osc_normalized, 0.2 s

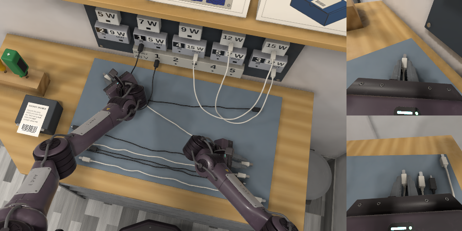R 470 -252 21, 8 -82 -57, -100 -9 0, 13. L 684 289 21, 47 68 -57, 82 -57 0, 13. Base. Camera 149 -68 1202, 35 7 -93, 21 -98 0

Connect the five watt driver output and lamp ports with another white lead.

[0.000, 0.000, 0.000, 0.000, 0.000, 0.000, 1.00, 0.000, 0.000, 0.000, 0.000, 0.000, 0.000, 1.00, 0.000, 0.000, 0.000]
